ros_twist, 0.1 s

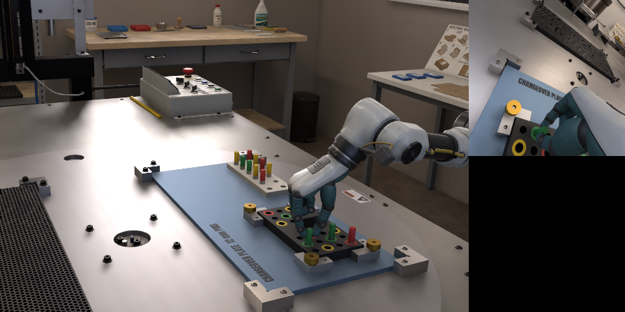R 673 -298 59, 0 0 -100, 86 -51 0, 1, tips 16 35 124, 16 57 125, 7 45 63, -10 43 56, -22 42 50. Base. Camera 1425 316 533, -64 -70 -33, -75 67 4

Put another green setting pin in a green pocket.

twist: {linear: {x: 0.000, y: 0.000, z: 0.000}, angular: {x: 0.00, y: 0.00, z: 0.00}}
gripper: {position: 0.000}
thumb: {thumb_x: -0.020, thumb_y: -0.060, thumb_z: 0.020}
index: {index_x: -0.010, index_y: 0.040, index_z: 0.020}
middle: {middle_x: 0.000, middle_y: 0.000, middle_z: 0.000}
ring: {ring_x: 0.000, ring_y: 0.000, ring_z: 0.000}
little: {little_x: 0.000, little_y: 0.000, little_z: 0.000}
cmd_vel: {linear: {x: 0.000, y: 0.000}, angular: {z: 0.00}}
